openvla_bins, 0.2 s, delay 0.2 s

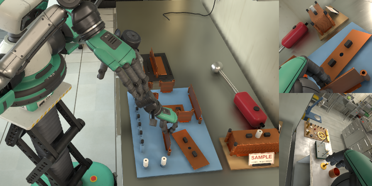R -42 -26 635, -1 73 68, 90 30 -30, 96, tips 15 -12 123, 21 106 124, 4 106 125, -13 107 122, -28 104 102. L 124 171 1173, -1 73 68, -99 7 -9, 0, tips 15 -39 124, 23 -52 125, 6 -53 125, -10 -40 63, -21 -40 57. Base. Camera 990, 1 -73 -68

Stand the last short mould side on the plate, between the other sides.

128 128 128 128 128 128 255 128 128 128 128 128 128 128 128 128 128 128 128 128 128 128 127 108 123 128 128 128 0 128 128 128 128 128 128 128 128 128 128 128 127 128 128 127 128 128 128
